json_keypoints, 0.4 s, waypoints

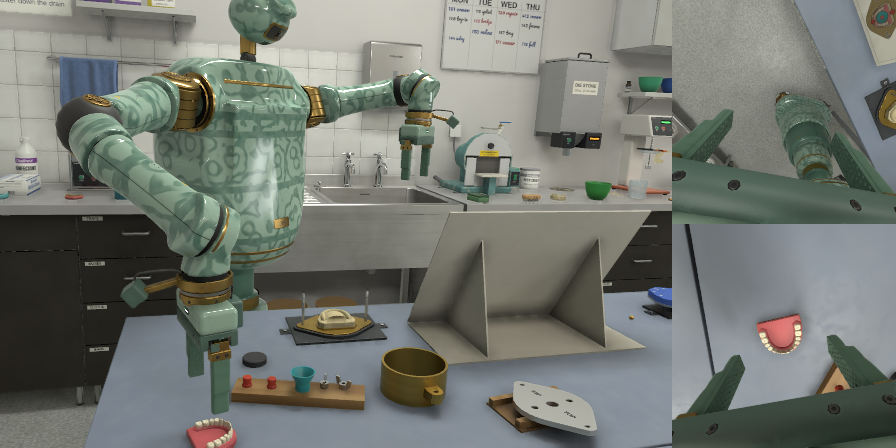R 441 -557 85, 0 1 -100, -87 48 0, 94. L 384 239 296, 0 0 -100, 0 -100 0, 110. Base. Camera 910 -1039 443, -50 84 -20, 86 51 4
{"right": {"points": [440.4, -558.9, 205.0, 490.5, -584.9, 84.8, 391.0, -529.8, 85.3]}, "left": {"points": [383.5, 239.5, 415.8, 383.7, 174.4, 295.8, 383.5, 304.4, 295.8]}, "base": [0.0, 0.0, 0.000]}

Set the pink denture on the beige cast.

{"right": {"points": [442.1, -562.9, 133.2, 492.6, -589.9, 13.4, 393.3, -534.3, 13.1]}, "left": {"points": [383.4, 239.7, 415.8, 383.5, 174.7, 295.8, 383.4, 304.7, 295.7]}}
